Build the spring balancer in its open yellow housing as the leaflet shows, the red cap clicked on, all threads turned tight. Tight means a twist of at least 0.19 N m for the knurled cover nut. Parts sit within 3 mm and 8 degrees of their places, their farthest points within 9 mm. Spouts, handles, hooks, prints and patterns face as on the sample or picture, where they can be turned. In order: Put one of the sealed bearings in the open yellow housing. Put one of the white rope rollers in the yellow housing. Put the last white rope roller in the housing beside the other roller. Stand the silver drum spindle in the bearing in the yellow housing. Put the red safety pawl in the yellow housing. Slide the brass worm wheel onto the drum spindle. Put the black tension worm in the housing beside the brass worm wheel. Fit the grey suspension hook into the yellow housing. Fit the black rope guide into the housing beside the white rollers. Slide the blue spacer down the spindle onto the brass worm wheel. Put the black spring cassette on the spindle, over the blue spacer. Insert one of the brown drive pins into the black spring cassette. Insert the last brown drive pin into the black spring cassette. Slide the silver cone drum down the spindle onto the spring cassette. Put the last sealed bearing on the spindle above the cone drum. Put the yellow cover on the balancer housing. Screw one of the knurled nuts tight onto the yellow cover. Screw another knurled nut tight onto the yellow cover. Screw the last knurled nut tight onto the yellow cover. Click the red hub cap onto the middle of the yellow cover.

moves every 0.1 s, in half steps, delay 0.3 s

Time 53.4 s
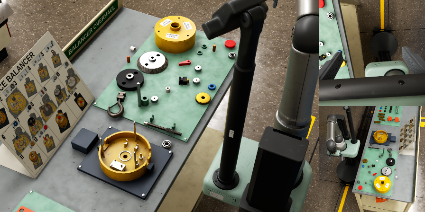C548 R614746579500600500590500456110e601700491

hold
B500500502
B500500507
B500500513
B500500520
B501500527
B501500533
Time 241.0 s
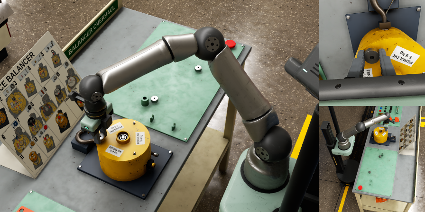C548 R452798482500600500557500582026e536725513

R500500500500612500500e501500498
R500500500500614500500e499502502
R500500500500614500500
R500500500500612500500
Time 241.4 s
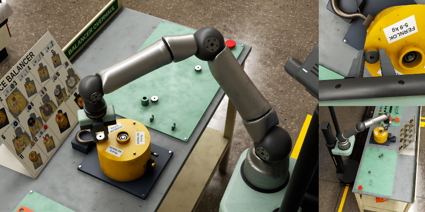C548 R452798482500600501599500511026e536725512

R500500500500606500500
R500500500500566500500
R500500500500522500500
hold
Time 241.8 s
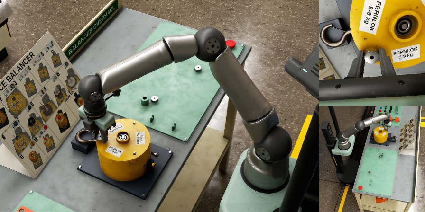C548 R452798482501600500574500432026e536724510

hold
R500500500500476500511
R500500500500450500500
R500500500500422500500
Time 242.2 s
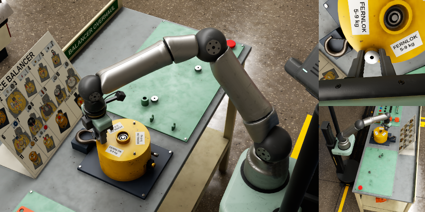C548 R452798482501600500559500419026e536722507

R500500500500398500500
R502500501500388500500
R499500502500388500500
R500500500500388500500
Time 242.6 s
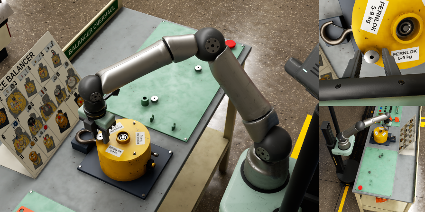C548 R452798481500600500589500454037e536724510

R500500500500388500500
R500500500500386500500
R500500500501388498500
R500500500501388498500
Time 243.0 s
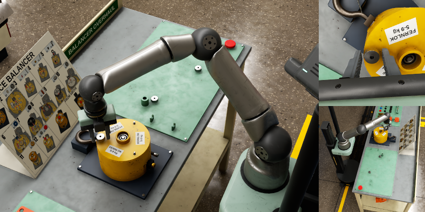C548 R452798482500600501593500537037e534730518

R500500500500388500500
R500500500500386500500e486542526
R500502500500386500500
R500502500500388500500
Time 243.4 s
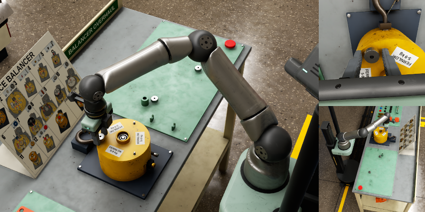C548 R452798482500600501532500595037e532737524

R500500500500388500500
R498500499501386498500
R498500499501386498500e484536512
R501500498500388500500e491524509
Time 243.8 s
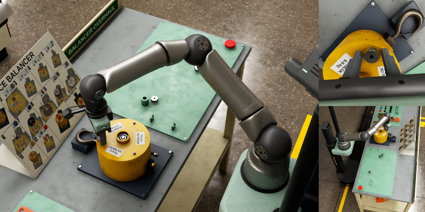C548 R452798482499600500449500586037e529745529

R502500501500388500500e498508504
R500500500500386500500e500500500
R500500500500386500500e500498500
R500500500500388500500e500500500
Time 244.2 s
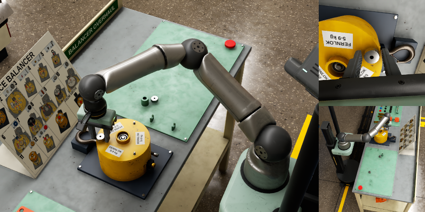C548 R452798482500600500402500517037e527752531

R500500500500388500500e501498498
R500500500500386500500e501498498
R500500500500386500500e500500500
R500500500500388500500
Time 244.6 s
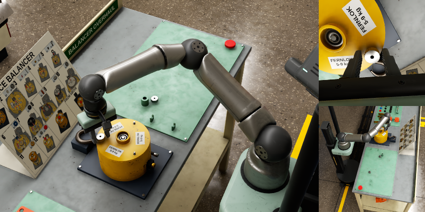C548 R452798482500600500423500437037e526752531

R500500500500394500500
R500500500500434500500
R500500500500478500500
hold
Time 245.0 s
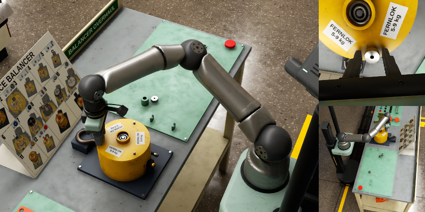C548 R452798482500600500497500400037e526753531

hold
R500500500500524500463
R500500500500552500500
R500500500500580500500
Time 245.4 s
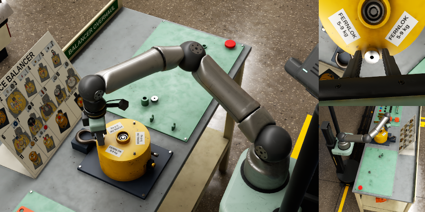C548 R452798482501600500517500401037e525755532

R500500500500600500500
R500500500500610500500
R500500500500614500500e512472491
R500500500500614500500
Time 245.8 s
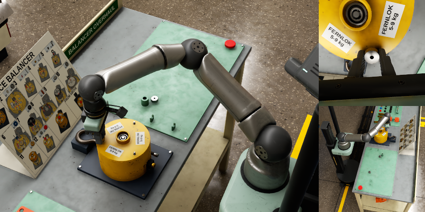C548 R452798481501600500471500404026e526752531

R500500500500612500500
R500500500500612500500
R500500500502614501500
R500500500502614501500
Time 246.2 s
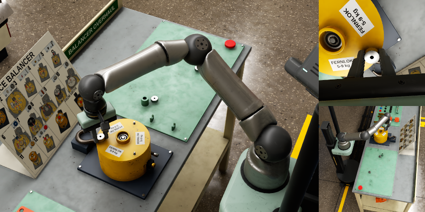C548 R452798481500600499409500459026e529745528

R500500500500614500500
R500500500500612500500
R500500500500612500500
R500500500500614500500
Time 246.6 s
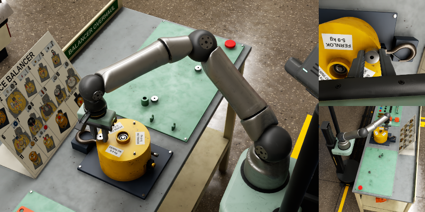C548 R452798481500600499410500543026e532737524

R500500500500614500500
R502500501501612498500
R502500501501612498500e506482476
R502500501500612500500e503490486
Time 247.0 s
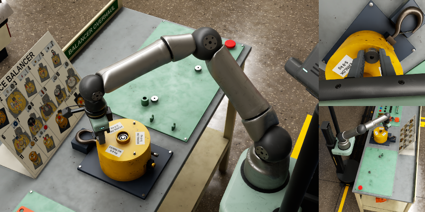C548 R452798481499600500474500597026e534730518

R500500500500614500500e500498496
R500500500500614500500e497502501
R500500500500612500500e498500499
R500500500500612500500e499500497
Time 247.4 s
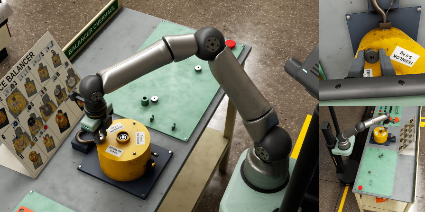C548 R452798482499600500556500583026e536725513

R500500500500612500500e497502501
R500500500500614500500e499502502
R500500500500614500500e500498496
R500500500500614500500
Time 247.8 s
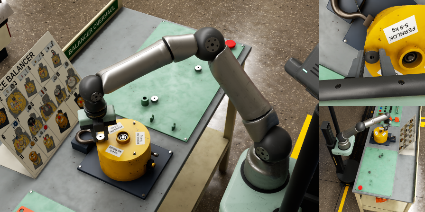C548 R452798482500600501599500511026e536725512

R500500500500606500500
R500500500500564500500
R500500500500522500500
hold
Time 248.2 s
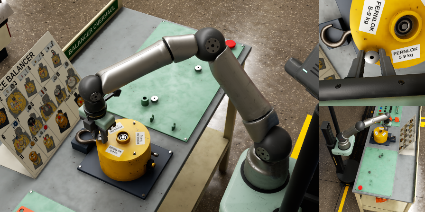C548 R452798482500600500573500432026e536724511

hold
R500500500500476500511
R500500500500448500500
R500500500500420500500
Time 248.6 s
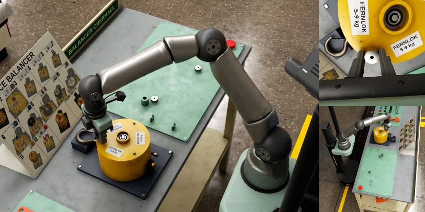C548 R452798482500600500559500419026e536723508

R500500500500398500500
R499502502500388500500
R499502502500386500500
R500500500500386500500
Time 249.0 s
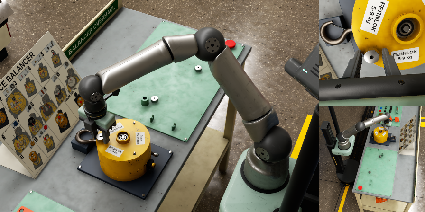C548 R452798481500600501589500454037e536725511

R501500498501384498500
R500500500501384498500
R500500500500386500500
R500500500500386500500
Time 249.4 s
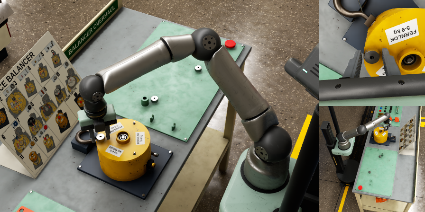C548 R452798482499600501592500539037e534731519

R500500500500386500500
R500500500500386500500
R500500500501386498500e484540521
R500502500501384498500
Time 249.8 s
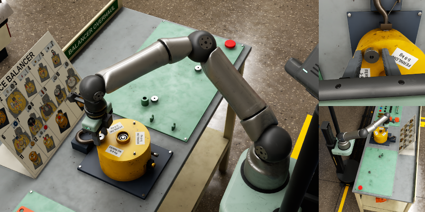C548 R452798481499600500529500596037e532738525

R500502500500386500500
R501500498500386500500
R499500497500384500500
R498500499500386500500e494514503
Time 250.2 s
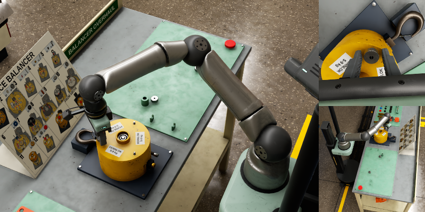C548 R452799482500600500445500584037e529746529

R502500501500386500500
R502500501500386500500e500498500
R500502500500392500500
R500500500500434500500
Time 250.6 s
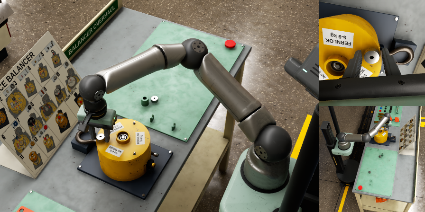C548 R452798482500600499401500512037e527752531

R500500500500478500500
R500500500
hold
R500500500500504500463
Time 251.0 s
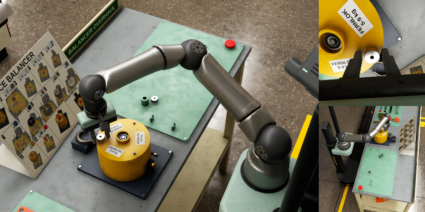C548 R452798482500600499412500452037e526753532

R500500500500524500500
R500500500500546500500
R500500500500568500500
R500500500500586500500
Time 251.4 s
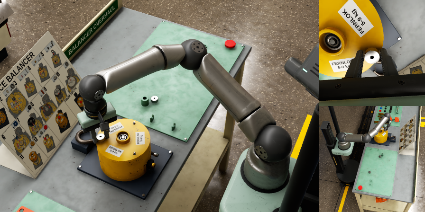C548 R452798481500600499411500455026e526753532

R500500500500592500500
R500500500500592500500
R500500500500592500500e509476487
R500500500500592500500
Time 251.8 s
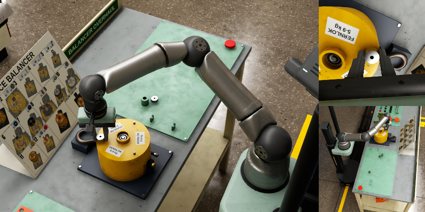C548 R452798481500600499400500508026e528748530

R500500500500592500500
R500500500500586500500
R500500500500554500500
hold
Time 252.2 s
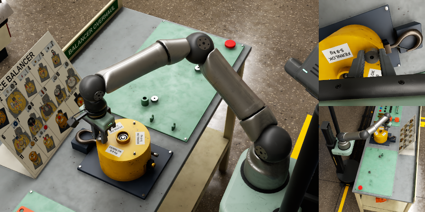C548 R452798481499600500429500571026e530742527

hold
hold
R500500500500522500500
R500500500500548500500
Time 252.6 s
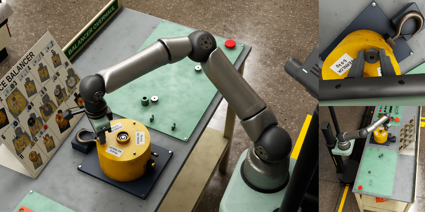C548 R452798481499600500456500590026e532738525

R500500500500558500500
R500500500500562500500
R500500500500564500500
R500500500500564500500
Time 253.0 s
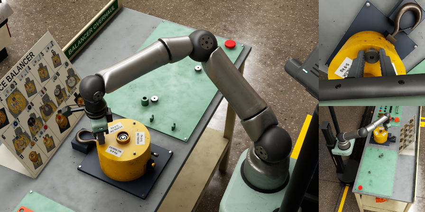C548 R452798482499600500478500598026e532736523

R500500500500562500500
R500500500500562500500
R500500500500564500500
R500500500500564500500
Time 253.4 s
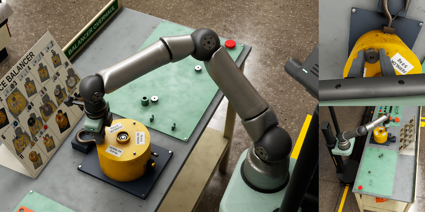C548 R452798482500600500526500597026e534732520

R500500500500564500500
R500500500500564500500
R500500500500564500500
R500500500500564500500
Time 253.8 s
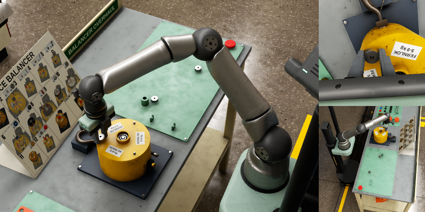C548 R452798482500600501568500573026e535728516

R500500500500564500500e502498501
R500500500500476500500e499506506
hold
hold
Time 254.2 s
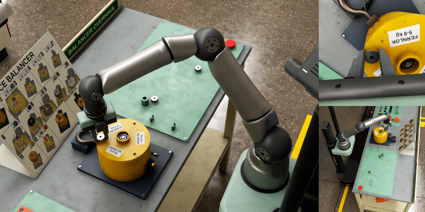C548 R452798482500600501594500534026e536725512

hold
hold
R500500500500520500500
R500500500500544500500e500498500
R500500500500564500500e499500502
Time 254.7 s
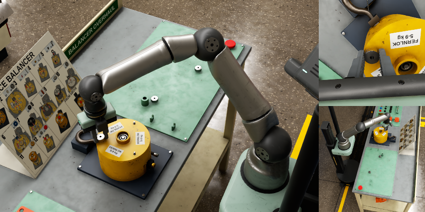C548 R452798482500600500588500548025e536726513

R500500500498570499500e500500500
R500500500498550499500
R500500500500522500500
hold
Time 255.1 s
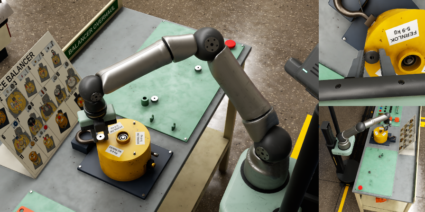C548 R452798482500600501597500524026e535726513

hold
R500500500500504500516
hold
hold
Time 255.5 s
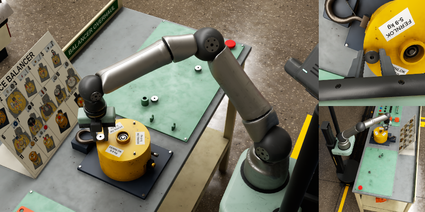C548 R452798482500600500600500504026e536726512

hold
R500490500
R501474503500500500500
R508458514500490500500
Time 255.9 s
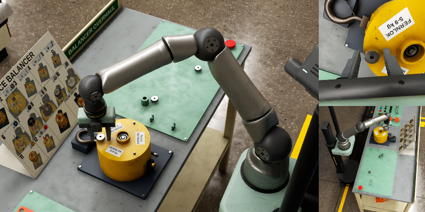C548 R452798482500600500600500503042e536726512

R520446534500474500500
R535454558500456500500
R548480583500438500500
R557508600500426500500
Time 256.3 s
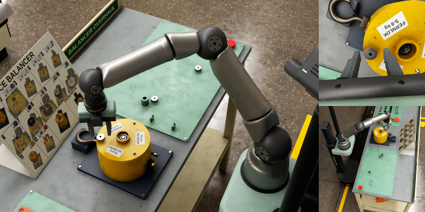C548 R453792484500600500600500508042e537724512

R561528601500422500500
R560538599500424500500e563528577
R558544598501424498500
R558546598501426498500
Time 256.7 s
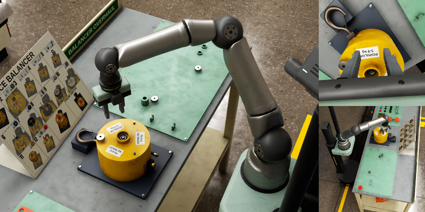C548 R464789502500600500584500554042e550723522

R558546595500426500500
R557548597500426500500
R557552597501426498500e561558560
R553552590501430498500e557560554
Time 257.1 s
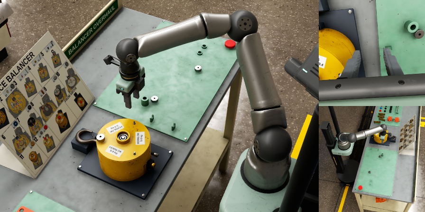C548 R478799524500600500541500591042e564730538

R549552581500436500500e551556544
R537546561500450500500e540544531
R521538537500470500500e522530519
R509524516501486498500e509516509
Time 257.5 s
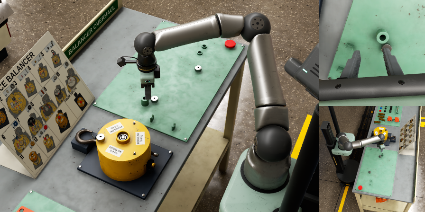C548 R490810544500600500488500599042e578742551

R503510506
hold
hold
R500514500
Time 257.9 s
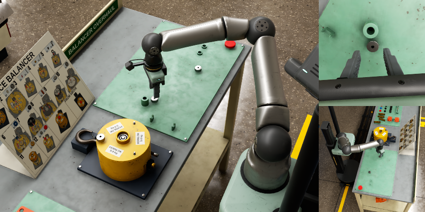C548 R494817551500600500468500595042e584749556

R500530500
R501540498
R501542498
R500536500
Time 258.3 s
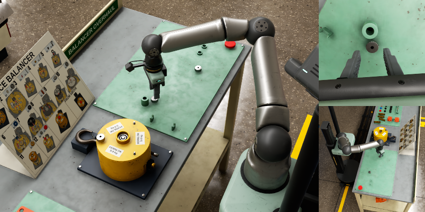C548 R494819552501600500468500595042e584750557

R500524500
R500510500
hold
R500500500
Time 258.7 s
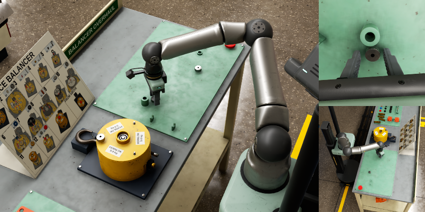C548 R494827551501600500468500595042e583753558

hold
R500500500500500500460
R500500500500500500460
R500500500500500500470
hold
R500498500
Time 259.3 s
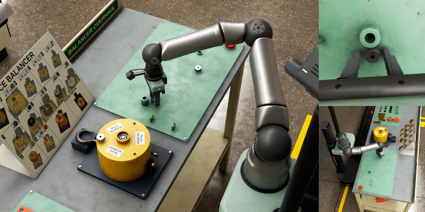C548 R494828551501600500468500595030e583753558

R500482500500498500500
R498462495500494500500
R494438481500478500500e500482491
R489422462500458500500e494482490
R484422446500438500500e484484491
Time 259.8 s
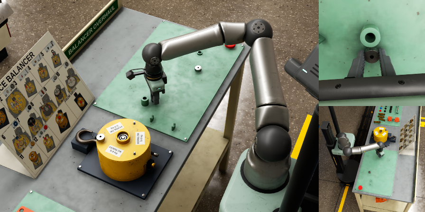C548 R494827551501600500468500595025e583753558

R481430435500426500500e474490493
R479444429500422500500e466498495
R477456429500420500500e462502495
R477464429500418500500e457506495
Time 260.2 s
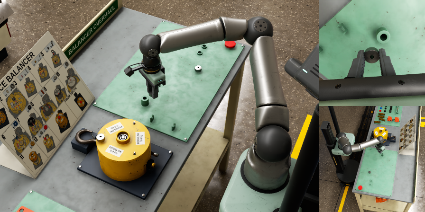C548 R492811544500600500441500581025e582749556

R480468428500420500500e453510495
R480472428500420500500e450512496
R477476429500420500500
R477476429500420500500e452488479
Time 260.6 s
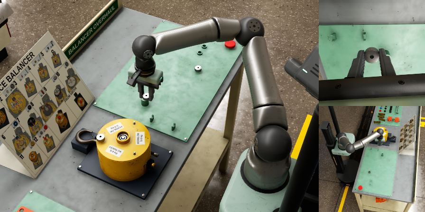C548 R487801528500600501405500532025e573749555

R481476430500420500500e457482474
R481476435500426500500
R482480445500434500500e460490478
R487486457500452500500e477480479
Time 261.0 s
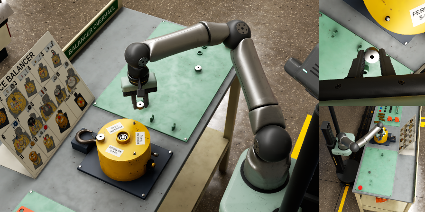C548 R482795512500600501404500471025e563749552

R495492472500470500500e488484484
R495496488498486499500
hold
hold
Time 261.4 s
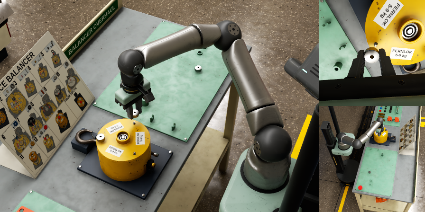C548 R479791500500600501429500430025e554746547

R502500501
hold
hold
R500514500
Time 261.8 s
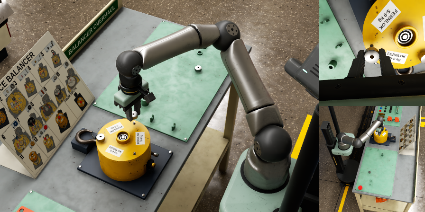C548 R478790498500600500434500425025e553746546

R502528501
R502530501
R500524500
R500518500
R500514500
